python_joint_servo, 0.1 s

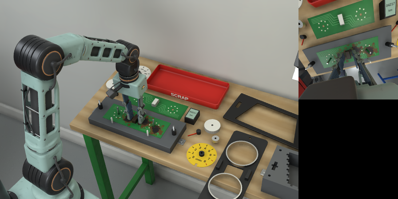R joints 1 9 1 119 0 51 -7, 415 -1 27, -1 0 -100, 12 -99 0, 32. Torso joints 256. Base. Camera -358 -755 1163, 53 47 -70, 59 -80 -9
arm.servo_j([0.014, 0.165, 0.014, 2.085, -0.005, 0.897, -0.121])
arm.gripper.move(0.032)
torso.move(0.256)
base.move(0.000, 0.000, 0.000)

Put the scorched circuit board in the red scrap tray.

arm.servo_j([0.014, 0.163, 0.014, 2.084, -0.005, 0.900, -0.121])
arm.gripper.move(0.007)
